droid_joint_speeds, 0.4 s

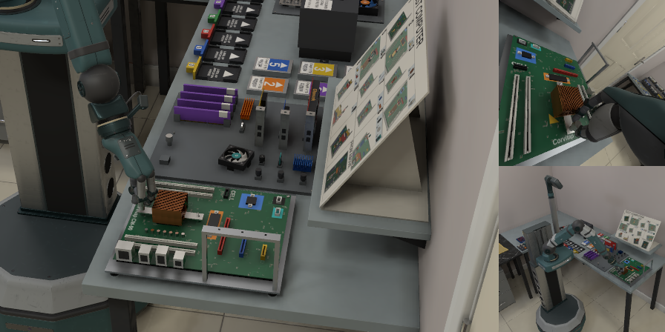R joints -43 46 102 -5 0, 495 420 58, 0 0 -100, 74 68 0, 0, tips 7 40 124, 25 56 125, 7 45 69. Torso joints 624. Base. Camera 1638 796 1040, -79 -11 -60, -16 99 2

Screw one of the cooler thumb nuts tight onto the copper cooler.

[0.00, 0.00, 0.00, 0.00, 0.00, 1.00, 0.006, 0.000, -0.005, -0.008, 0.001, -0.003, 0.000, 0.000, 0.000, 0.000, 0.000, 0.000, 0.000]
